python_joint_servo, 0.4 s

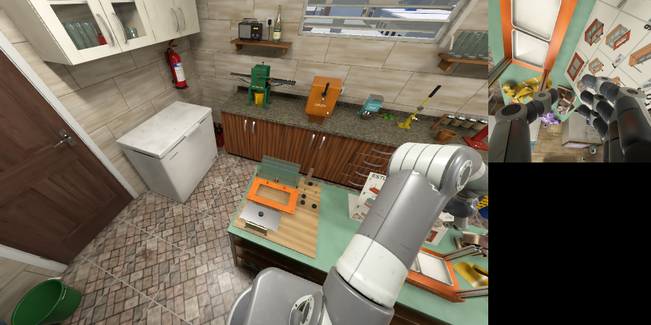R joints 13 49 -41 80 13 47 -82, 602 -499 279, 13 -38 -92, 96 28 2, 37, tips 0 -31 176, 30 28 178, 0 29 178, -30 28 178. Torso joints 923. Base. Camera 16 184 934, 66 24 -72, 34 -94 0
arm.servo_j([0.219, 0.851, -0.709, 1.402, 0.229, 0.819, -1.434])
arm.gripper.move(0.037)
arm.move_thumb(0.000, -0.031, 0.176)
arm.move_index(0.030, 0.028, 0.178)
arm.move_middle(0.000, 0.029, 0.178)
arm.move_ring(-0.030, 0.028, 0.178)
torso.move(0.923)
base.move(0.000, 0.000, 0.000)

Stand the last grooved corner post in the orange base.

arm.servo_j([0.100, 0.745, -0.644, 1.521, 0.194, 0.761, -1.516])
arm.move_index(0.030, 0.029, 0.178)
